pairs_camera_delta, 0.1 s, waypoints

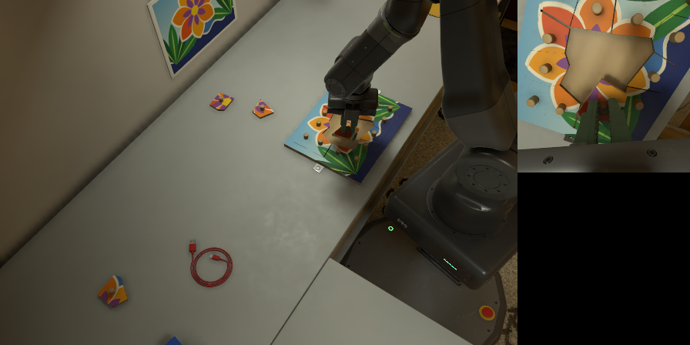R 224 -113 1101, 7 55 83, 99 8 -13, 11. Base. Camera 937, -8 -55 -83

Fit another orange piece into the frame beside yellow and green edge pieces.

position x=+7 y=+12 z=+18 rotation rx=+0.0 ry=+0.3 rz=-0.2 grip=-11 | base forward=+1 left=+0 turn_left=+0.1
